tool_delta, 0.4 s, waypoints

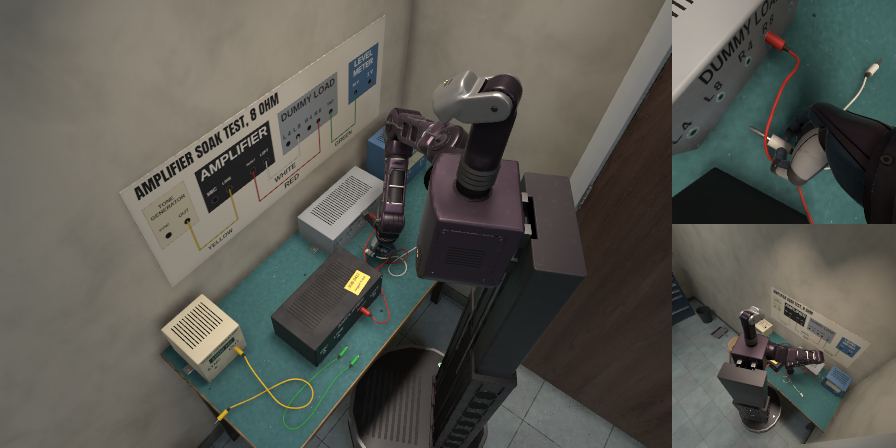R 89 1195 832, -53 81 -27, 54 56 63, 3, tips 15 28 90, 16 50 92, 6 38 53, -8 35 47, -18 35 42. Base. Camera 1234, -1 78 63, 100 2 0

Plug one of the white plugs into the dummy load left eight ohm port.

R503500501500500500497t502516491i503484489m500500500r500500500l501499501 B500500499
